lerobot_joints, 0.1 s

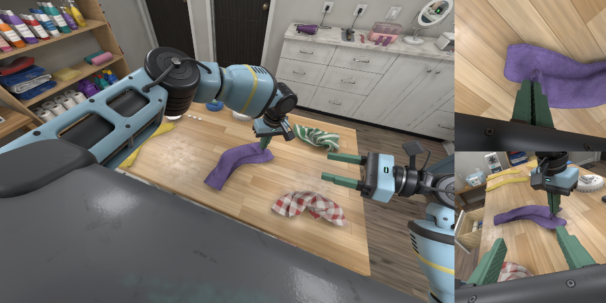R joints 37 27 -7 110 -88 79 -48, 464 -142 1017, 17 92 -34, 98 -18 -2, 68. L joints 111 3 -119 58 109 -72 85, 569 49 905, -3 6 -100, -56 83 7, 2. Torso joints 472. Base. Head 22 52. Camera 138 28 1385, 57 23 -79, 38 -93 0
{"right_j1.pos": 37.2, "right_j2.pos": 27.5, "right_j3.pos": -7.1, "right_j4.pos": 109.6, "right_j5.pos": -88.2, "right_j6.pos": 79.3, "right_j7.pos": -47.9, "right_grip.pos": 62, "left_j1.pos": 111.3, "left_j2.pos": 2.7, "left_j3.pos": -119.2, "left_j4.pos": 58.2, "left_j5.pos": 108.8, "left_j6.pos": -71.8, "left_j7.pos": 84.9, "left_grip.pos": 2, "t1.pos": 472.4, "forward.pos": 0.0, "left.pos": 0.0, "turn_left.pos": 0.0, "pan.pos": 22.0, "tilt.pos": 52.0}

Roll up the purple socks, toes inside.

{"right_j1.pos": 37.2, "right_j2.pos": 27.5, "right_j3.pos": -7.1, "right_j4.pos": 109.6, "right_j5.pos": -88.2, "right_j6.pos": 79.3, "right_j7.pos": -47.9, "right_grip.pos": 62, "left_j1.pos": 109.5, "left_j2.pos": 1.6, "left_j3.pos": -118.6, "left_j4.pos": 56.3, "left_j5.pos": 107.8, "left_j6.pos": -69.5, "left_j7.pos": 83.8, "left_grip.pos": 0, "t1.pos": 472.4, "forward.pos": 0.0, "left.pos": -0.1, "turn_left.pos": 0.0, "pan.pos": 22.0, "tilt.pos": 52.0}
